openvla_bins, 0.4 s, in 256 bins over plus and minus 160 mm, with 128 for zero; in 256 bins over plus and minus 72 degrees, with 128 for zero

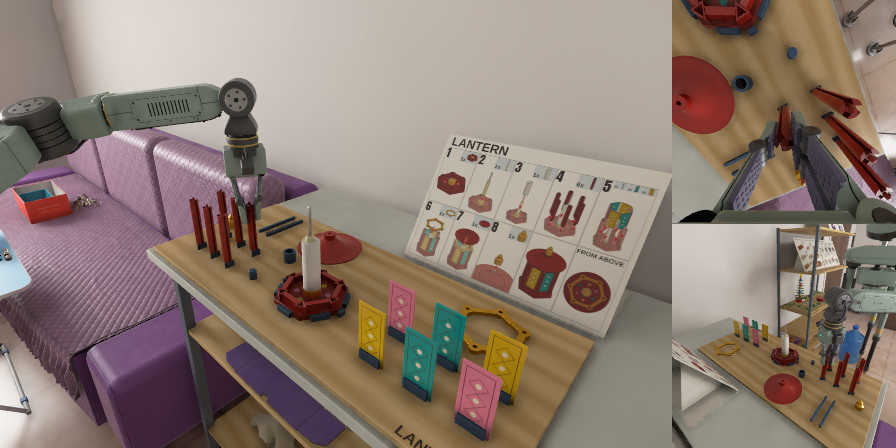R -190 -26 890, 0 90 43, -96 12 -25, 18. Base. Camera 480, 0 -90 -43

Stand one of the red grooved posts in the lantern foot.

156 88 108 128 128 128 20 128 128 128
